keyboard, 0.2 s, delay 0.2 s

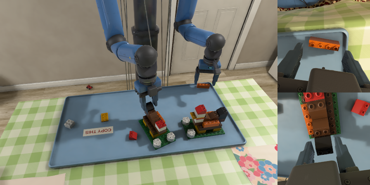R 23 564 511, 5 99 -9, -90 0 -43, 42. L 319 624 713, 0 100 -1, 99 0 -15, 79. Base. Camera 674, -3 69 72, 100 4 0

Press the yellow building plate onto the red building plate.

R> a29 r11 w3 k2 e2 l1
